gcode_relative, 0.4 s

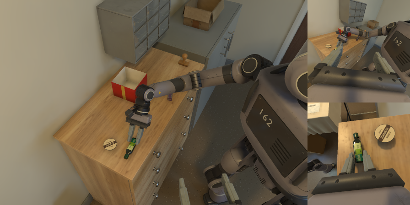R 539 -250 29, 38 48 -79, 78 -62 0, 27. L 427 99 323, -19 -94 -28, -98 19 4, 94. Camera 603 270 864, -18 -63 -75, -96 28 0

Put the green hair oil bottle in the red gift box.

T1 G91 G1 X-1.4 Y-1.0 Z17.7 A0.0 B0.0 C-1.0 S16.9
